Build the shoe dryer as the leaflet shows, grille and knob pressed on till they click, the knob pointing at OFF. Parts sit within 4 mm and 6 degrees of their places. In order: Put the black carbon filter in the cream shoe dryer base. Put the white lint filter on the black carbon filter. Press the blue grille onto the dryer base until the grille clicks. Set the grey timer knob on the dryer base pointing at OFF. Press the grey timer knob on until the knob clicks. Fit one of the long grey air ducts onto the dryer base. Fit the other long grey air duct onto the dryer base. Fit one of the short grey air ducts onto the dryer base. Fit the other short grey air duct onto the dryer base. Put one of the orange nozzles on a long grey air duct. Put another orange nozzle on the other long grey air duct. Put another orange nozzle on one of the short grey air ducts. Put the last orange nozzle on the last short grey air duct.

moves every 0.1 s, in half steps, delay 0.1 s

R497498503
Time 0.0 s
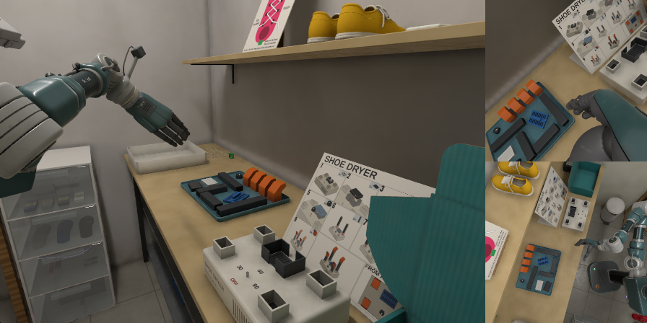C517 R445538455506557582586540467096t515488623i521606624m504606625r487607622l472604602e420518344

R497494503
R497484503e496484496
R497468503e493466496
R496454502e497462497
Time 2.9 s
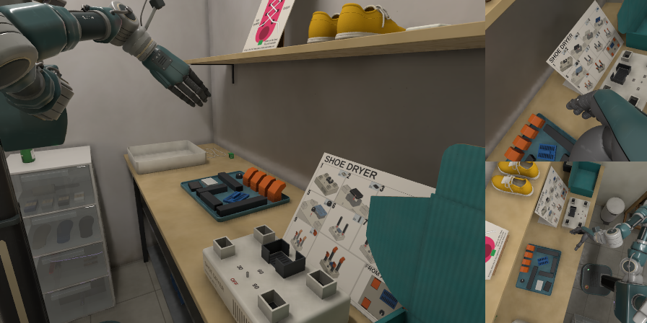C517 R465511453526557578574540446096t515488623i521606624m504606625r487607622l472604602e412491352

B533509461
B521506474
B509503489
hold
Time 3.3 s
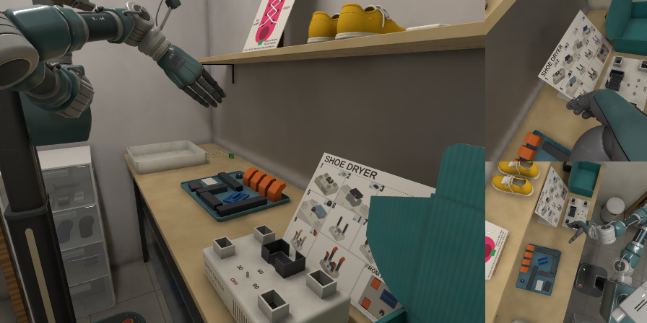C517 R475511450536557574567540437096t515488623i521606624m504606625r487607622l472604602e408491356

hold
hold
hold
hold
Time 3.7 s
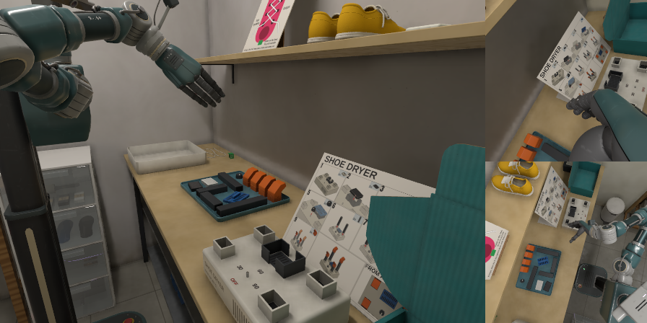C517 R474510449536557574567540437096t515488623i521606624m504606625r487607622l472604602e409491356

hold
hold
hold
Rm500499500
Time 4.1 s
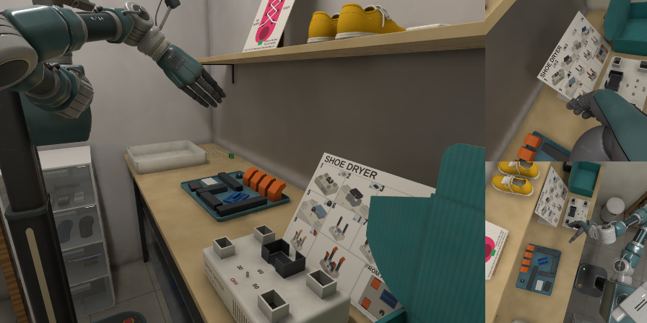C517 R474511449536557574567540437096t515488623i521606624m504606625r487607622l472604602e409491356

Ri498500500m500488501r500494501l500499500
Ri496500500m500457488r500467498l502482507
Ri495500500m502442464r502438474l505451500
Rm502456454r502444453l507437474
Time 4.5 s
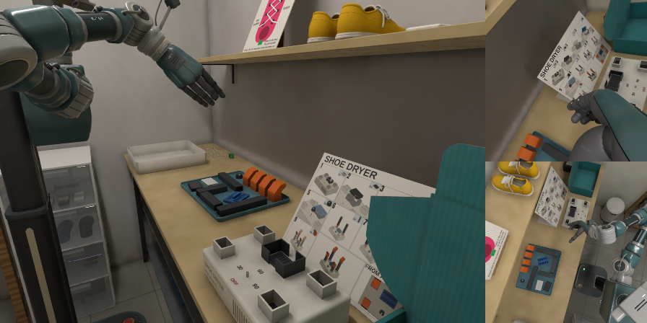C517 R474511449536557574567540437088t515488623i518605624m504576621r487585622l473594607e409491356

Ri498500500m502480465r503469452l505456455
Rl503484459
Rm500498493
Rm500499495l501500496
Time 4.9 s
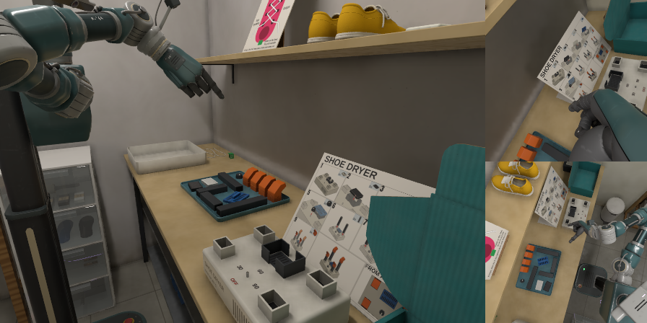C517 R474511449536557574567540437072t515488623i516605624m506544578r490540571l478539564e409491356

Rr501500498l500500498e501508499
Rl500500498e518530498
Rr500500498e530546498
R500500503r500501497e531546502
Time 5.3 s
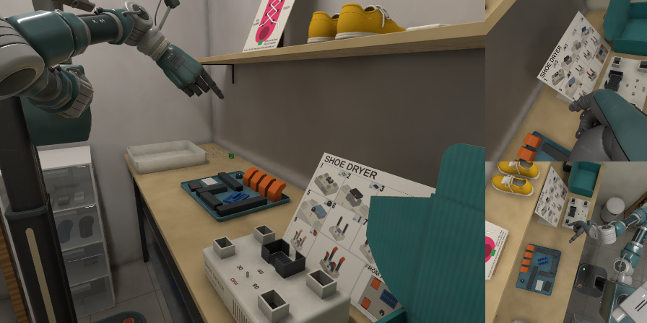C517 R474510449536557574567540437072t515488623i516605624m506543574r490540569l479539560e411494356

Rr500500498e526538502
Re520530502
Rr500500499e516524504
Re508520500
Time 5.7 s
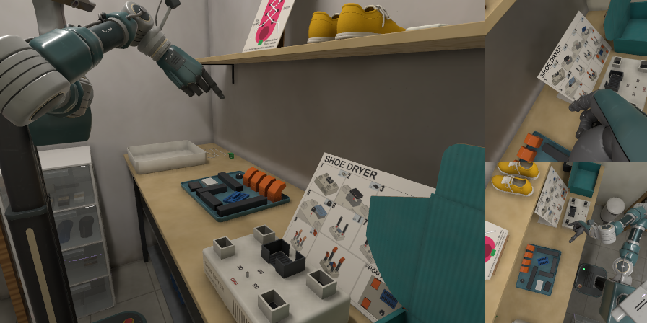C517 R475511449536557574567540437072t515488623i516605624m506543574r490540567l479539560e418503357

Re508520500
hold
Re503510500
R499508516497496503500t500505501i500495501
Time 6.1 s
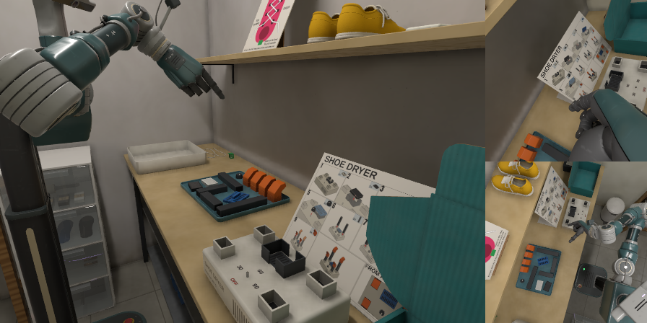C517 R475511449536557574567540437072t515488623i516605624m506543574r490540566l479539560e422507358

R505520538493490504500t500511501i500489501
R510534562489482509500t500512501i500489501
R513546582485474510500t500513500i500488500
R511554590482470510500t500512500i500487500e589518563
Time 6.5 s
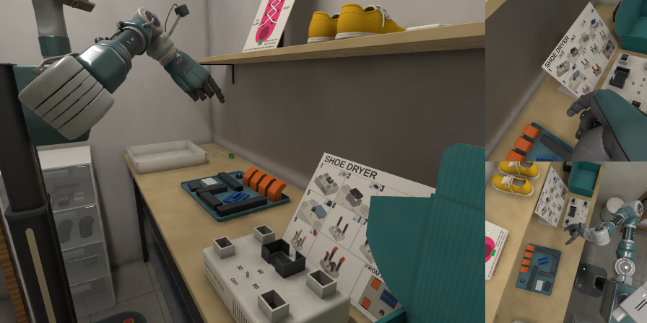C517 R476516458526563574571539442055t515499624i516594625m506543574r490540566l479539560e432509363

R507558592482470510500t500507501i500492501
R501560589482470508500t501529497i501472497m500500498r500500498l500501498
R494564585482470505500t500504500i500498500m500501500r499500500l501500500e560520565
R489566584482468502500t501524496i502478496m500500499r500500499l500500499
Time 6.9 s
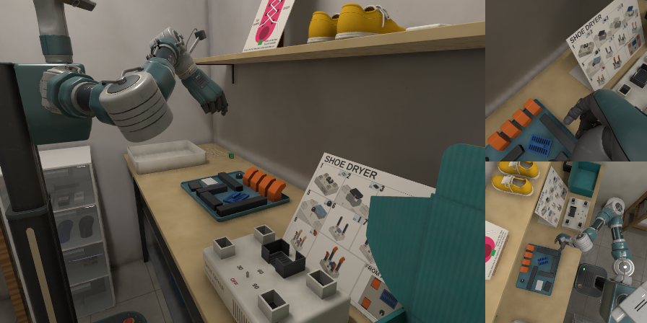C517 R477530478505574567581537454023t515520624i516572625m506543573r490540565l478539559e451515379

R486566581482468499500t499489501i499512501m500500502r500500501l500500501
R482568580483470498500m500500501
R479570577482472496500
R475572576480472495500t500494500
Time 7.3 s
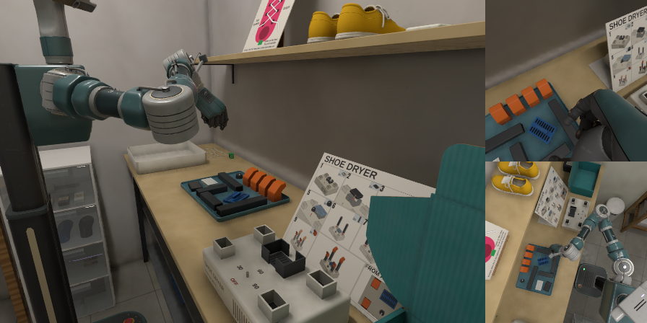C517 R473545494491582556590531469032t515515625i515580626m506543574r490540566l478539560e462520394

R471572574480472492500e529522577
R468572574480472489500e526514577
R466572573480472489500e522516579
R465572572480472489500
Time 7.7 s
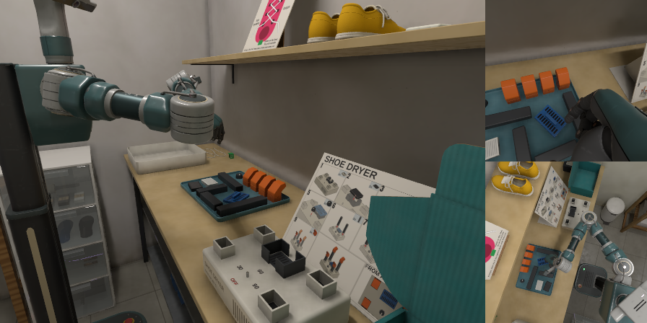C517 R467561510485590540596522485036t515512625i515582626m506544574r490540566l478539560e469525412

R464572570481472488500
R461574570483474486500
R456574569481474485500
R456572569481472485500e494520591
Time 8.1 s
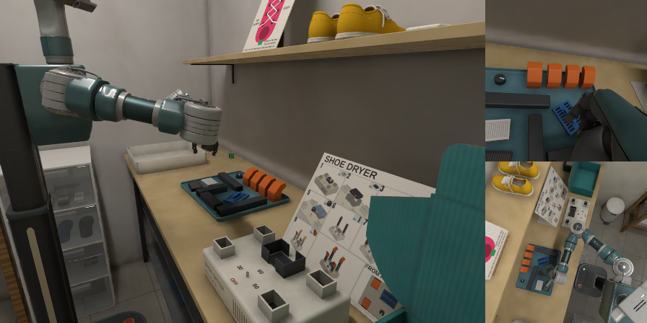C517 R460577524487596524599512503036t515512625i515582626m506544574r490540566l478539560e471531432

R456572569483472486500e487518592
R458572568483472486500e480522591
R456572566483472486500e475522587
R462564560486476489500e469532573
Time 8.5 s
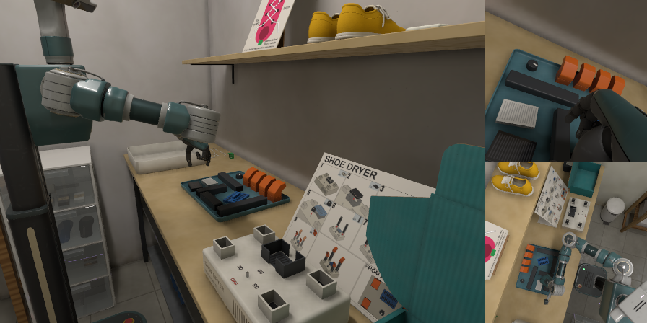C517 R451593538494600508597504523037t515512625i515582626m506544574r490540566l478539560e468536452

R470552549490480490500e470534555
R480536530493486493500
R490514513
R496502502
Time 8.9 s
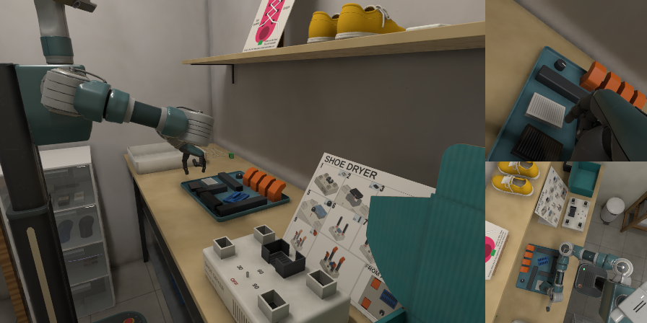C517 R446603547500600500593500535037t515512625i515582626m506544574r490540566l478539560e463542465

hold
hold
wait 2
R496498502
hold
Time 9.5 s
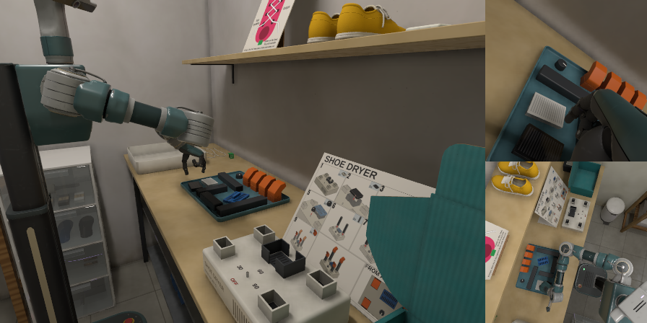C517 R446603547500600500594500535037t515512625i515582626m506544574r490540566l478539560e463542465

hold
hold
R493524502
R489546500499498501500
R489556500
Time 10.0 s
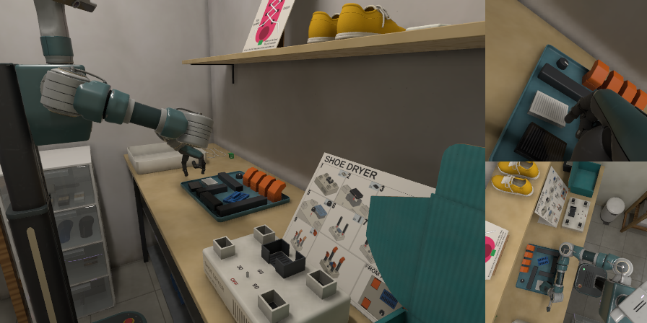C517 R445607547500600500593500535037t515512625i515582626m506544574r490540566l478539560e462543466

R493554502e489522503
R494546500
R497536500
R497520500
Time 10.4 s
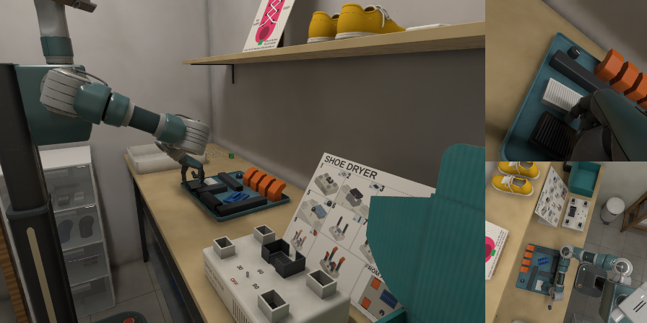C517 R444617547499600500593501536036t515512625i515582626m506544574r490540566l478539560e459548466

R496508499
R496502499t500497500
hold
Rt500503500i500498500
Rt500504500i500495500
hold
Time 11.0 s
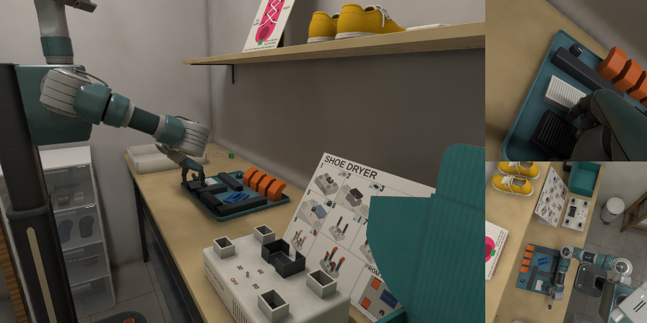C517 R444619547499600500593501536033t516515625i515582626m506544574r490540566l478539560e459550466

Ri500495500
Rt500506499i501494499
Rt501518496i502482497m500500497r500500498l501500498
Rt502530492i503472493r500500497
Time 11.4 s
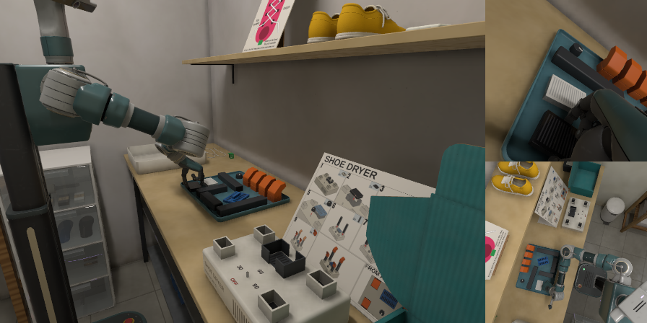C517 R444619547499600500593501536029t516517624i515578625m506544574r490540566l478539560e459550466

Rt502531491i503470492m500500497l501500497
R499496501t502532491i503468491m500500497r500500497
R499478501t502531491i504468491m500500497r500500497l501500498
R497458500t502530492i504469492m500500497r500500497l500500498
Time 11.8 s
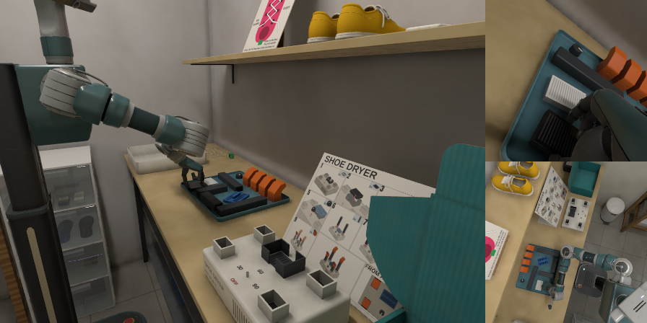C517 R444618547499600500593501536027t516519624i514578625m506544570r490540562l479539557e459550466

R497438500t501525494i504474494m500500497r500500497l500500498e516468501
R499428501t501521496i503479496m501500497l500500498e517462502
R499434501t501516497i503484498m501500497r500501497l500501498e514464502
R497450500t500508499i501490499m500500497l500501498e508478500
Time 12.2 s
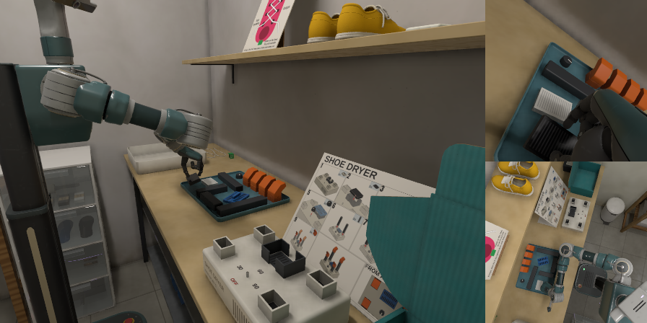C517 R444605547499600500593501536007t516532622i516563623m506544566r490540559l479540554e462544466

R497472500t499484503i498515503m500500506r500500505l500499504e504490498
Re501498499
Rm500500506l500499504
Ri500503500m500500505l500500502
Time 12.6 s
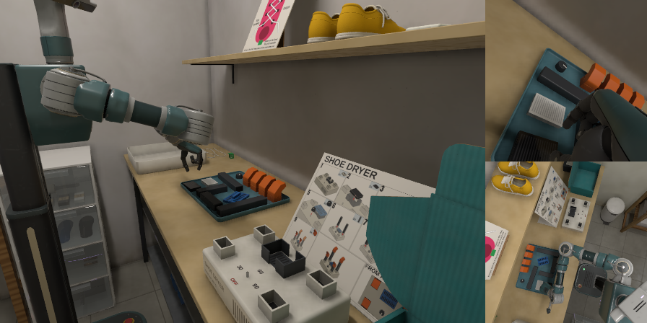C517 R444600547499600500593501536022t515521624i515573625m507543571r491540563l479539557e463541466

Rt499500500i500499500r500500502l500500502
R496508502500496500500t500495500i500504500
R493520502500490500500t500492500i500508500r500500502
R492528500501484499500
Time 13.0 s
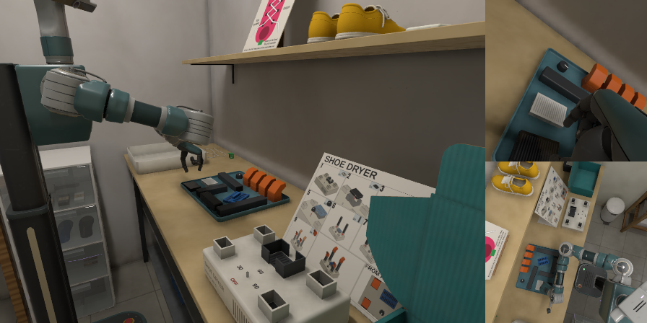C517 R444601547499600500592501538027t515518624i515576625m507543574r490540565l478539559e463541466

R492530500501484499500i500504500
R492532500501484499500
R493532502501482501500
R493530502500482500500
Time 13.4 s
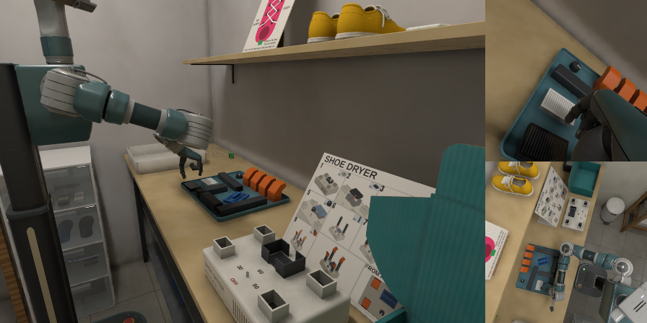C517 R443608547500600500587500549036t515512624i515582625m507543575r490540566l478539559e462544464

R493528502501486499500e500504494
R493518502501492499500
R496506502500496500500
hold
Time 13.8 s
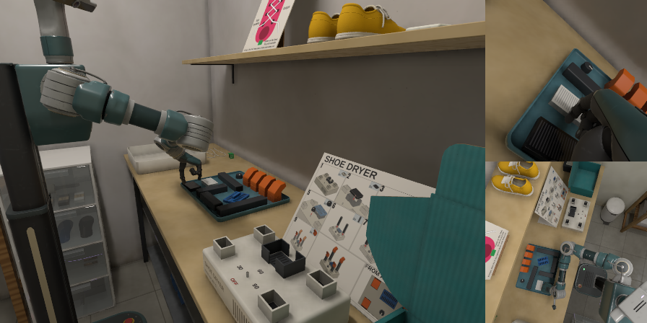C517 R442613547500600501582500557036t515512624i515582625m507543575r490540566l478539559e462545462

hold
R497500500
hold
R499508501
R501518501
R503520503501500501500
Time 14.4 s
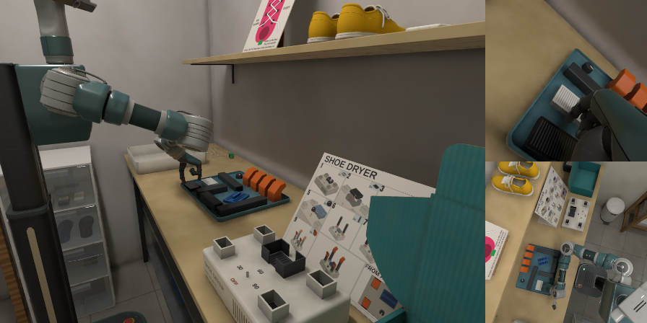C517 R442614547500600500582500557036t515512624i515582625m507543575r490540566l478539559e462545462

R506514506
R509508508
R510504510
R509506508
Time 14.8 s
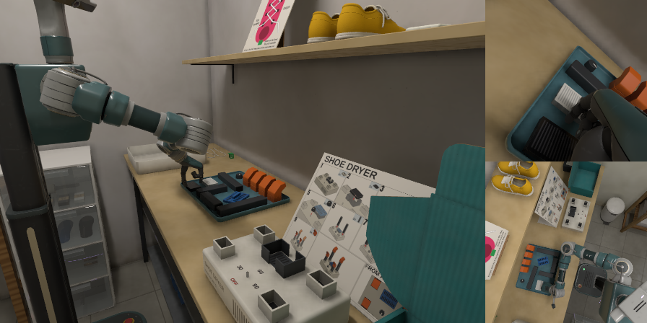C517 R443617548499600501582500557038t515510624i515582625m507543575r490540566l478539559e462547462

hold
R496504502
R494502497
R494504497
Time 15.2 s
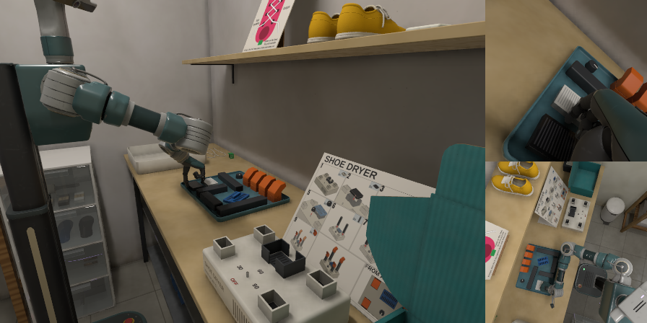C517 R445618549499600501582501557037t515511624i515582625m507543575r490540566l478539559e461547462

R496508499
hold
hold
hold
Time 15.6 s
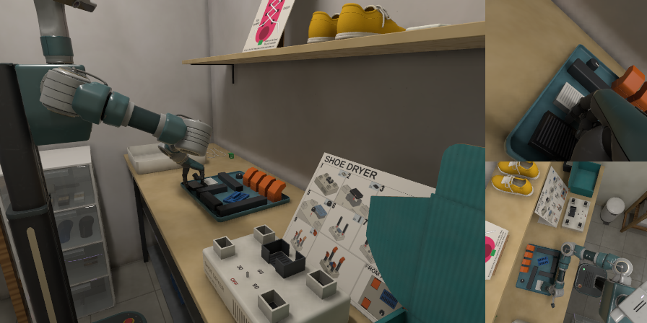C517 R444619549499600501582500557036t515512624i515582625m507543575r490540566l478539559e461548462

Rt500505500i500496500
Rt500506500i500495500
Ri500495500
Rt500501500i500498500
Rt501512498i502487498m500500498r500501499l501500499
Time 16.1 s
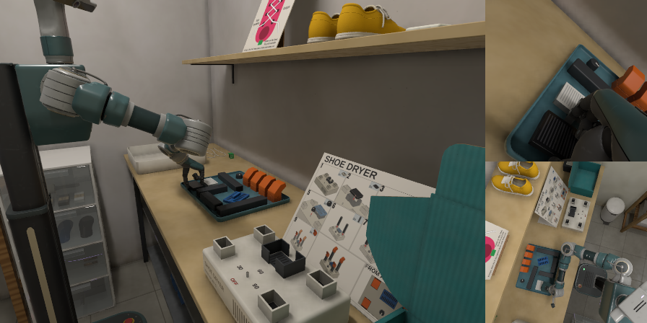C517 R444619549499600501582500557030t515516625i515579625m507543575r490540566l478539559e461548462

Rt502524495i503475495m500500497r500500497l501500497
R499494501t503531492i504470492m500500497
R497476500m500500497r500500497e507484504
R497454500t502533491i503469491m500500497r500500497l501501497e511474503
